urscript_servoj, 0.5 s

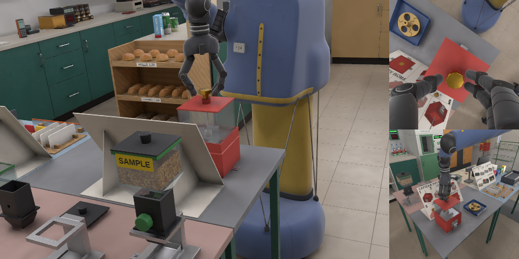R joints 131 4 -113 97 -65 38 53, 686 151 276, 0 0 -100, -64 76 0, 48, tips 0 -36 176, 15 34 178, -15 34 178. Torso joints 520. Base. Camera 1725 965 654, -71 -60 -36, -61 78 -9
servoj([2.2944, 0.0723, -1.9802, 1.7016, -1.1325, 0.6668, 0.9258])
rq_move(175)
set_thumb([0.000, -0.036, 0.176])
set_index([0.015, 0.034, 0.178])
set_middle([-0.015, 0.034, 0.178])
set_torso([0.520])
set_base([0.000, 0.000, 0.0000])

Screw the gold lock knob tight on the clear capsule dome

servoj([2.3939, 0.0268, -2.1156, 1.7201, -0.9387, 0.7365, -0.0344])
set_thumb([0.000, -0.037, 0.177])
